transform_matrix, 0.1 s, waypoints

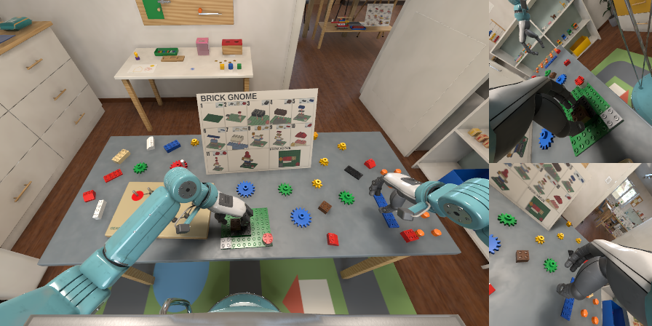R 396 -384 134, 0 0 -100, 100 -4 0, 37, tips 15 21 124, 24 73 126, 7 74 125. L 364 32 66, 1 -2 -100, -5 100 -2, 39, tips 15 -20 124, 24 -74 125, 6 -73 125. Base. Head 0 52. Camera 138 0 633, 62 0 -78, 0 -100 0
right matrix: 0.038 0.999 0.004 0.396 0.999 -0.038 -0.002 -0.384 -0.002 0.004 -1.000 0.134; gripper: 0.037; thumb: 0.015 0.021 0.124; index: 0.024 0.073 0.126; middle: 0.007 0.074 0.125
left matrix: -0.999 -0.050 0.006 0.364 -0.050 0.999 -0.017 0.032 -0.005 -0.018 -1.000 0.066; gripper: 0.039; thumb: 0.015 -0.020 0.124; index: 0.024 -0.074 0.125; middle: 0.006 -0.073 0.125
base: 0.000 0.000 0.000
head: 0.000 0.901

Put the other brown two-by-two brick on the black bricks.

right matrix: -0.313 0.950 0.003 0.412 0.950 0.313 -0.001 -0.343 -0.002 0.003 -1.000 0.110; gripper: 0.040; thumb: 0.015 0.019 0.125; index: 0.024 0.074 0.126; middle: 0.007 0.074 0.126
left matrix: -0.963 -0.268 0.012 0.369 -0.268 0.963 -0.011 0.097 -0.008 -0.014 -1.000 0.098; gripper: 0.040; thumb: 0.015 -0.019 0.124; index: 0.024 -0.075 0.125; middle: 0.006 -0.074 0.125
head: -0.006 0.903
